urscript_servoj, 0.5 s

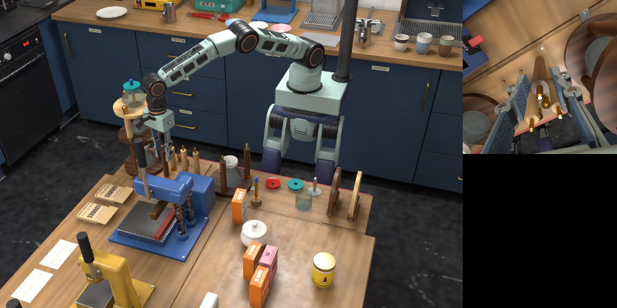R joints 29 59 -12 52 11 70 -26, 578 -377 128, 0 0 -100, -24 -97 0, 36. Torso joints 421. Base. Camera 1775 402 1172, -74 -31 -60, -37 93 -3
servoj([0.5111, 1.0219, -0.2120, 0.9112, 0.1927, 1.2210, -0.4485])
rq_move(189)
set_torso([0.421])
set_base([0.000, 0.000, 0.0000])

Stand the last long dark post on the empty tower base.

servoj([0.5114, 1.0226, -0.2116, 0.9110, 0.1927, 1.2198, -0.4486])
rq_move(233)
set_base([0.000, 0.000, -0.0001])
